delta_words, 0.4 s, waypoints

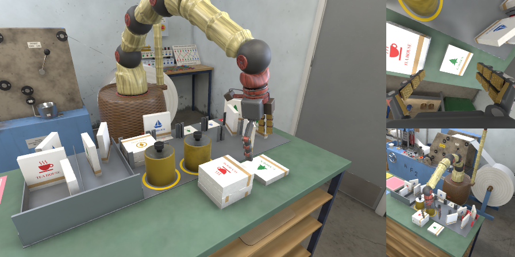R 205 336 582, 20 97 13, 54 -22 81, 132. Base. Camera 456, 0 43 90, 100 -1 0

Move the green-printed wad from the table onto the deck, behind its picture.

R right 46 down 48 away 29 tipnear 4 cw 22 tipleft 12 B500500500
